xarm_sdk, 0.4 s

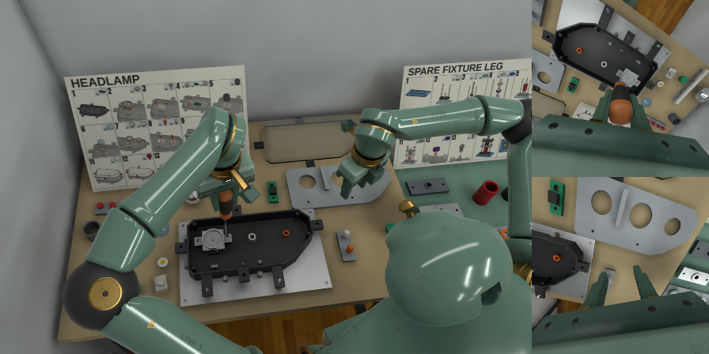R 479 -97 128, 1 0 -100, 27 -96 0, 44. L 503 211 205, 0 1 -100, -5 100 1, 29. Base. Camera 89 314 902, 52 -24 -82, -37 -93 4
right.set_servo_cartesian([479.1, -97.0, 128.3, 179.9, -0.4, 15.5])
right.set_gripper_position(344)
left.set_servo_cartesian([503.5, 210.7, 205.0, 179.3, 0.0, -177.3])
left.set_gripper_position(222)
base.move(0.0, 0.0, 0.0)

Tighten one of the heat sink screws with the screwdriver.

right.set_servo_cartesian([478.8, -97.0, 128.4, 179.9, -0.4, 15.5])
left.set_servo_cartesian([502.3, 209.5, 207.0, 179.6, 0.6, -124.8])
left.set_gripper_position(1)
